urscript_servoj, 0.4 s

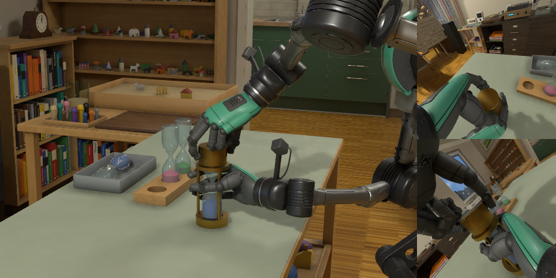R joints 9 9 -38 107 104 76 -22, 535 -138 86, 99 3 -15, 5 -99 9, 18, tips 14 30 123, 21 79 126, 3 47 125, -13 61 121, -27 66 109. L joints 120 1 -111 98 65 -74 138, 499 -139 157, 17 -33 -93, -90 -44 -1, 62, tips 15 -8 124, 24 -85 126, 6 -85 125, -10 -41 66, -21 -39 60. Torso joints 213. Base. Camera 522 1044 477, -1 -97 -24, -100 1 1
servoj([0.1636, 0.1533, -0.6593, 1.8622, 1.8183, 1.3188, -0.3876]) # right
rq_move(207) # right
set_thumb([0.014, 0.030, 0.123]) # right
set_index([0.021, 0.079, 0.126]) # right
set_middle([0.003, 0.047, 0.125]) # right
set_ring([-0.013, 0.061, 0.121]) # right
set_little([-0.027, 0.066, 0.109]) # right
servoj([2.1003, 0.0185, -1.9302, 1.7071, 1.1338, -1.2915, 2.4047]) # left
rq_move(90) # left
set_thumb([0.015, -0.008, 0.124]) # left
set_index([0.024, -0.085, 0.126]) # left
set_middle([0.006, -0.085, 0.125]) # left
set_ring([-0.010, -0.041, 0.066]) # left
set_little([-0.021, -0.039, 0.060]) # left
set_torso([0.213])
set_base([0.000, 0.000, 0.0000])

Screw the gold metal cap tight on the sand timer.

servoj([0.1622, 0.1522, -0.6567, 1.8679, 1.8249, 1.3180, -0.3952]) # right
rq_move(247) # right
set_thumb([0.014, 0.039, 0.121]) # right
set_middle([0.006, 0.035, 0.118]) # right
set_little([-0.028, 0.065, 0.109]) # right
servoj([2.0956, 0.0131, -1.9314, 1.7051, 1.1307, -1.2923, 2.4086]) # left
set_thumb([0.015, -0.007, 0.124]) # left
set_index([0.024, -0.085, 0.125]) # left
set_middle([0.006, -0.086, 0.125]) # left
set_ring([-0.010, -0.041, 0.065]) # left
